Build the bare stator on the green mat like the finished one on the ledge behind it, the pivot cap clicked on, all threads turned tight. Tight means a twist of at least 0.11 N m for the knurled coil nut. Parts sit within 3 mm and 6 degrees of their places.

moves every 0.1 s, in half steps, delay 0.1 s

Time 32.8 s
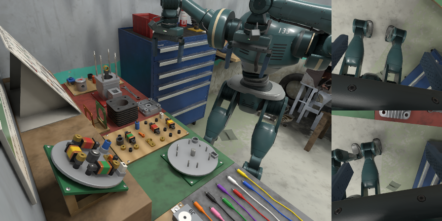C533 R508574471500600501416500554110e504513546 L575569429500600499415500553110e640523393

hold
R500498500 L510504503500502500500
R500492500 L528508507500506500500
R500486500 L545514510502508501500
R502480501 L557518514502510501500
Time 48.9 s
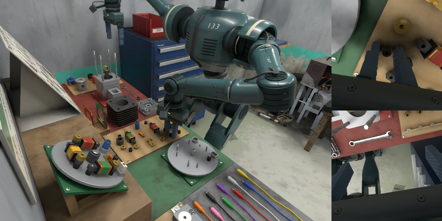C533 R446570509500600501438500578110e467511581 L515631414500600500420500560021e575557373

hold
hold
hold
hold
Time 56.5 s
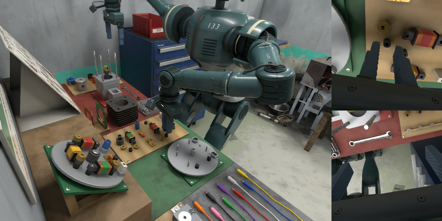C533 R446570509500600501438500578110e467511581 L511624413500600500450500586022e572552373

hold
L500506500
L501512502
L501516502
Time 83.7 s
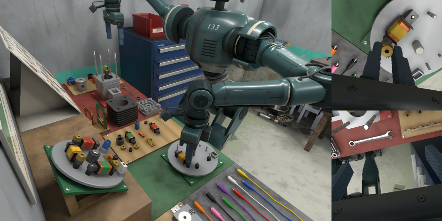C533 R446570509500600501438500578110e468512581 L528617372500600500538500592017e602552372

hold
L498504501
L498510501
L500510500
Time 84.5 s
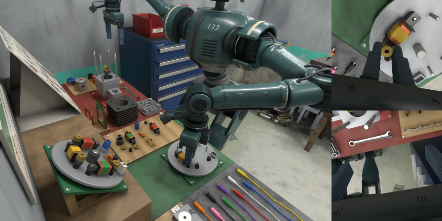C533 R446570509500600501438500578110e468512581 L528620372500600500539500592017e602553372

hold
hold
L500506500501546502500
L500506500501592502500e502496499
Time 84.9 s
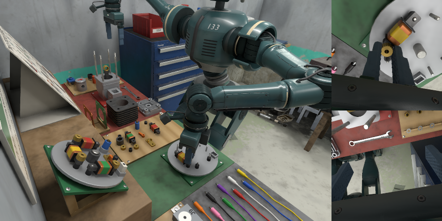C533 R446570509500600501438500578110e468512581 L528620372500600500551500586017e602553372

L500506500500610500500
L500504500498612501500
L500504500498612501500
L500504500498612501500
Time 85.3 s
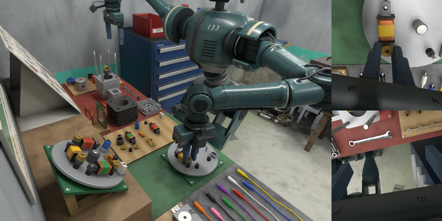C533 R446570509500600501438500578110e468512581 L528620372500600500598500521017e602553372

L500504500500612500500e497496499
L500504500500612500500
L500504500498610501500
L500504500498612501500
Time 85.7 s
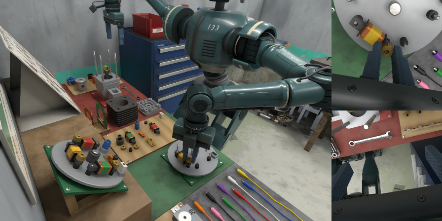C533 R446570509500600501438500578110e468512581 L528620372500600500581500442017e602552372

L500504500500612500500e497496499
L500504500500612500500
L500504500500612500500
L500504500500612500500
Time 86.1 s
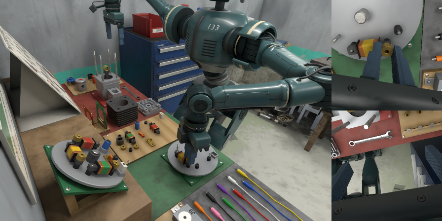C533 R446570509500600501438500578110e468512581 L528620372500600500511500401017e602552372

L500504500498612501500
L500504500498610501500e497496499
L500504500500610500500
L500504500500612500500
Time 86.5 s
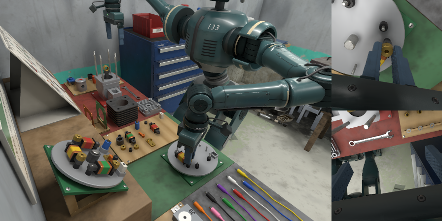C533 R446570509500600501438500578110e468512581 L528620372500600500434500425017e602551372

L500504500500612500500
L500504500500612500500
L500504500498612501500e497496499
L500504500498612501500
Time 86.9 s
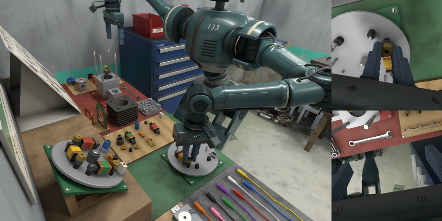C533 R446570509500600501438500578110e468512581 L528620372500600500400500499017e602551372

L500504500500612500500
L500504500500612500500
L500504500500612500500
L500504500500610500500e497496499
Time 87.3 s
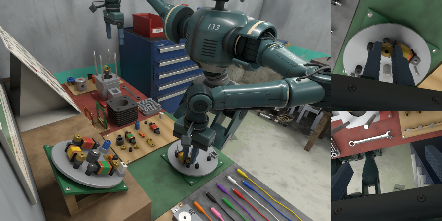C533 R446570509500600501438500578110e468512581 L528620372500600500432500573017e602552372

L500504500498600501500
L500504500498586501500
L500504500500552500500
hold
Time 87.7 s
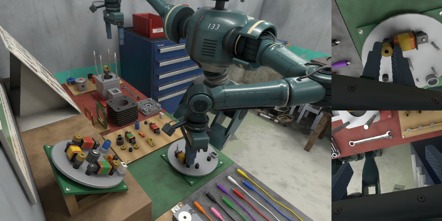C533 R446570509500600501438500578110e468512581 L528620372500600500485500599017e602551372

L500504500500504500500
hold
hold
L500500500500494500510
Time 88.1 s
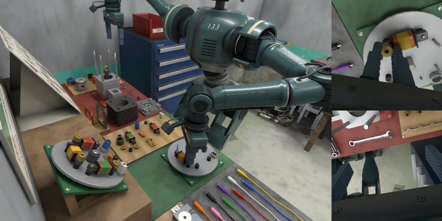C533 R446570509500600501438500578110e468512581 L528620372500600500487500599017e602551372

L500498500500482500507
L500498500500446500500
L500498500500410500500
Re502500499 L500500500502394499500e497496499
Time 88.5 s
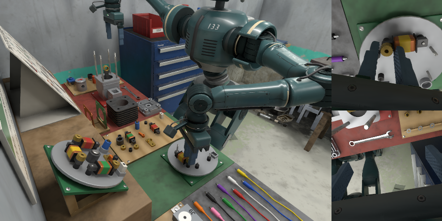C533 R446570509500600501438500578110e468512581 L528620372500600500450500586024e602552372

L500500500502390499500
L499500498500388500500
L500500500500388500500
L500500500500390500500
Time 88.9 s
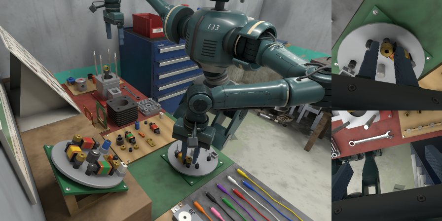C533 R446570509500600501438500578110e468512581 L528620372500600500402500520024e602552372

L500500500500390500500e499496498
L500500500500390500500
L500500500500390500500
L500500500502390499500
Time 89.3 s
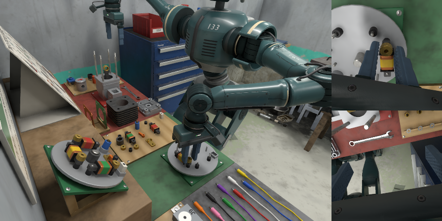C533 R446570509500600501438500578110e468512581 L528620372500600500413500450024e602551372

L500500500502390499500
L500500500500390500500e502498499
L500500500500390500500
L500500500500388500500
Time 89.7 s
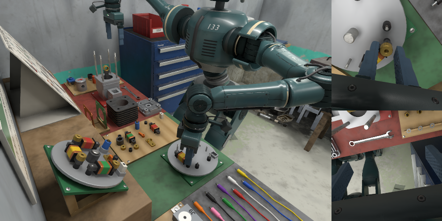C533 R446570509500600501438500578110e468512581 L528620372500600500479500402024e602552372

L500500500500390500500
L500500500500390500500e499496498
L500500500500390500500
L500500500500390500500
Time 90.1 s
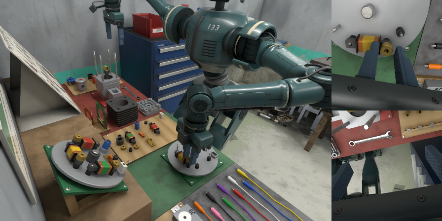C533 R446570509500600501438500578110e468512581 L528620372500600500567500425024e602552372

L500500500500390500500
L500500500502390499500
L500500500502388499500e497498499
L500500500500390500500
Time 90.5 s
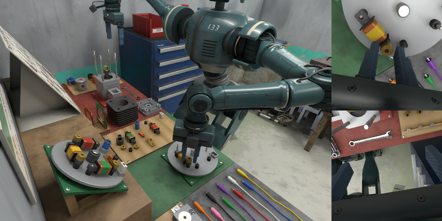C533 R446570509500600501438500578110e468512581 L528620372500600500599500489024e602552372

L500500500500390500500
L500502500500390500500
L500500500500390500500e497496499
L500500500502392499500
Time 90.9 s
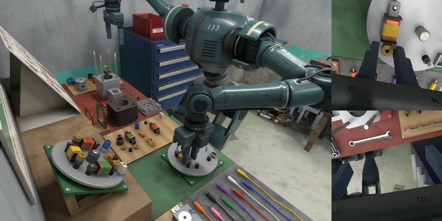C533 R446570509500600501438500578110e468512581 L528620372500600500568500574024e602552372

L500500500502402499500
L500500500500440500500
L500500500500478500500
hold
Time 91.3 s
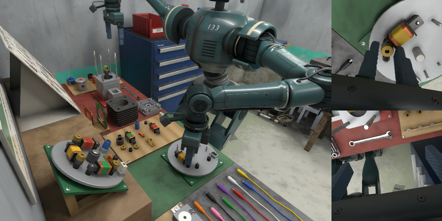C533 R446570509500600501438500578110e468512581 L528620372500600500527500596024e602552372

L500500500
L500500500500502500476
L500500500500508500500
L500500500500518500500
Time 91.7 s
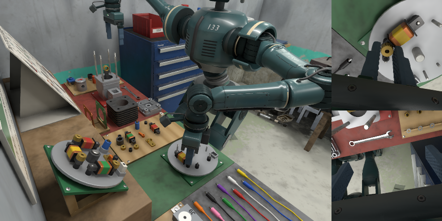C533 R446570509500600501438500578110e468512581 L528620372500600500528500596017e602552372

L500500500500554500500
L500500500498590501500
L500500500498608501500e499492498
L500500500500610500500
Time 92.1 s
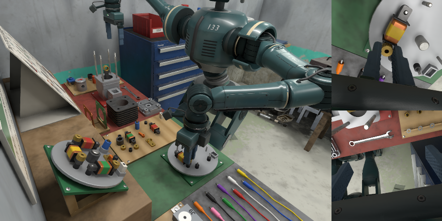C533 R446570509500600501438500578110e468512581 L528620372500600500569500572017e602553372

L500500500500610500500
L500500500498610501500
L500500500498610501500
L500500500500610500500
